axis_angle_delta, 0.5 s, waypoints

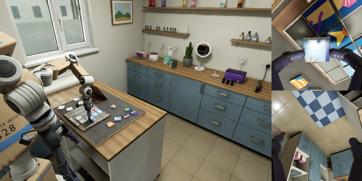R 439 -133 1249, 27 11 -96, -39 92 0, 126, tips 0 -74 146, 0 74 147. L 155 476 899, 0 0 -100, -42 91 0, 42, tips 0 30 131, 0 -29 131. Base. Camera 703 -439 1675, -18 86 -47, 98 20 0

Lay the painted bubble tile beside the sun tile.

right position: 0.0 0.0 0.0; rotation: -0.89 0.46 -0.09 0.1; index: 0.0 0.0 0.0
left position: -8.9 10.2 -0.1; rotation: 0.00 0.01 1.00 21.6; gripper: 2.8; thumb: 0.0 -1.3 -0.5; index: 0.0 1.9 -0.8
base: 0.0 0.0 0.0
